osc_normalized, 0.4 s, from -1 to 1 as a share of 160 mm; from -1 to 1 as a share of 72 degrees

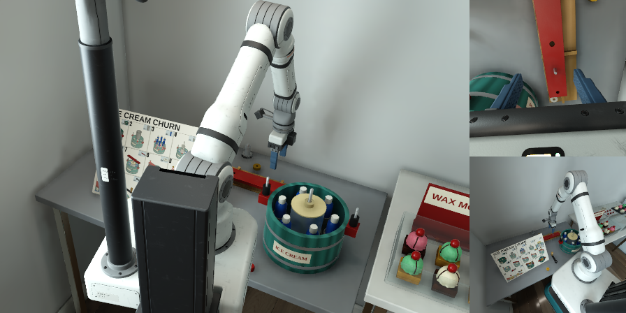R 553 -144 899, 0 0 -100, 96 -28 0, 74. Base. Camera -750 -181 1852, 80 11 -59, 18 -98 6

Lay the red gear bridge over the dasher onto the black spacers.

[0.095, 0.098, -0.391, -0.003, 0.004, 0.029, -0.34, 0.000, 0.000, 0.000]
